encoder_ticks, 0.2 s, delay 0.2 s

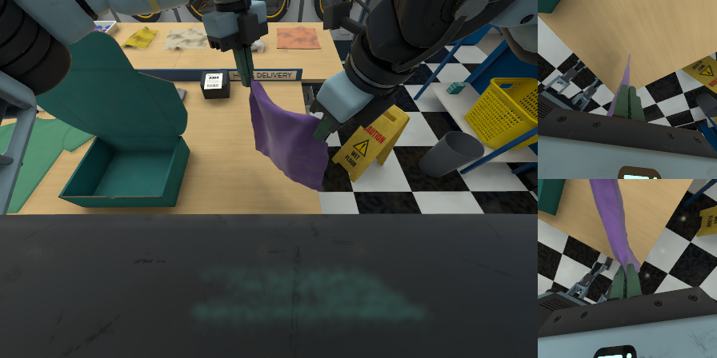R joints 144 38 -104 127 -71 70 45, 366 -98 320, 18 17 -97, 66 -75 -1, 2. L joints 121 13 -90 67 -70 98 -81, 534 48 317, -13 -10 -99, 69 -73 -1, 2. Torso joints 475. Base. Head 0 60. Camera 133 0 559, 50 0 -87, 0 -100 0
3682,2479,863,3495,1235,2845,2556,2,3419,2197,1029,2805,1252,3159,1127,2,475,0,0,2048,2047,2732

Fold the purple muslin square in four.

3697,2423,838,3478,1272,2857,2744,5,3408,2108,1024,2706,1206,3161,934,0,476,0,0,2048,2047,2731
